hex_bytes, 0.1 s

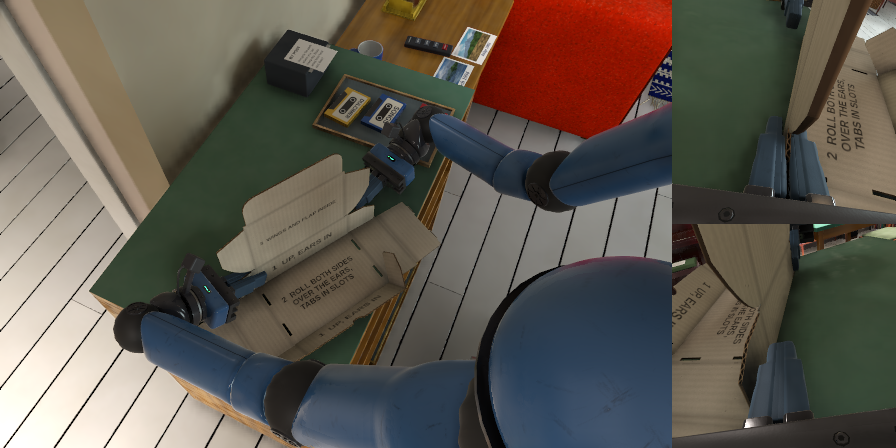R 39 864 575, -67 24 -70, -72 0 69, 0. L -145 862 414, 71 40 58, 65 -5 -76, 6. Base. Camera 903, 0 85 52, 100 0 0

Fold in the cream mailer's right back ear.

800800800800800800FFF800800800800800800FFF800800800
